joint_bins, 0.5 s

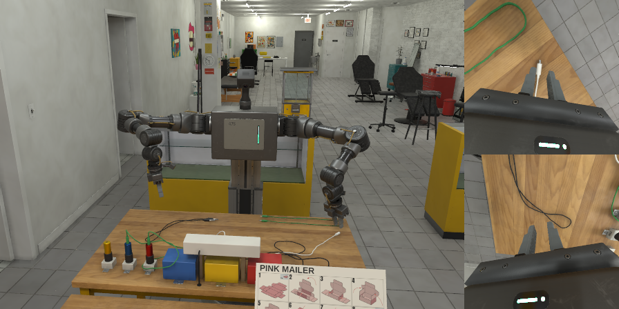R joints 108 63 -114 119 -75 10 35, 418 -386 202, -5 14 -99, 94 34 0, 23. L joints 95 53 -132 105 -71 -5 -88, 385 483 62, -21 23 -95, 75 66 0, 23. Torso joints 840. Base. Camera 2122 126 943, -95 -9 -30, -10 100 0

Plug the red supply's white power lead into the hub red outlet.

128 128 128 129 128 128 128 54 103 105 127 97 128 136 142 54 128 128 128 128
